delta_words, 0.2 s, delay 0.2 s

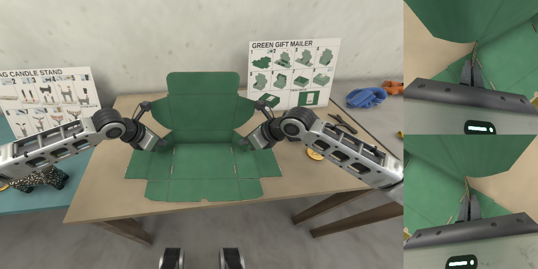R 151 432 348, -39 83 39, 74 3 68, 3. L -142 432 344, 38 83 40, 75 -3 -67, 3. Base. Head 0 49. Camera 485, 0 75 66, 100 0 0

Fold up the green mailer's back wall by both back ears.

R left 23 down 1 near 11 tipnear 13 cw 31 tipright 8 close 3 L right 24 down 1 near 10 tipnear 13 ccw 32 tipleft 8 close 3 B500500500
